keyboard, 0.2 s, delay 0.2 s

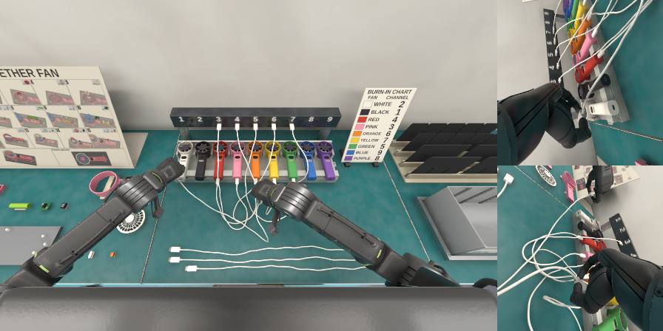R 46 589 264, 14 98 16, -77 1 64, 2, tips 14 28 90, 17 48 92, 6 38 53, -9 36 47, -19 35 43. L -256 559 351, -44 73 53, -77 -1 -63, 5, tips 15 -27 91, 15 -51 92, 5 -38 53, -8 -36 47, -18 -35 43. Base. Head 0 56. Camera 696, 0 83 56, 100 0 0

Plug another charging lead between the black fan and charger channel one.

R> a46 r4 w12 q8 x2 L> d1 r11 w31 e8 x5
